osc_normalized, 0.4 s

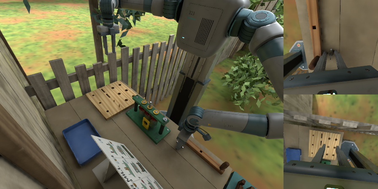R 450 -399 295, 0 0 -100, -100 0 0, 45. L 437 271 -8, -1 0 -100, 99 11 -1, 33. Base. Camera 896 358 683, -55 -52 -66, -73 67 9

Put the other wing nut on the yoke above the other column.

[0.000, 0.000, 0.000, 0.000, 0.000, 0.000, 0.30, -0.001, 0.000, 0.000, 0.004, -0.015, 0.000, 1.00, 0.000, 0.000, 0.000]
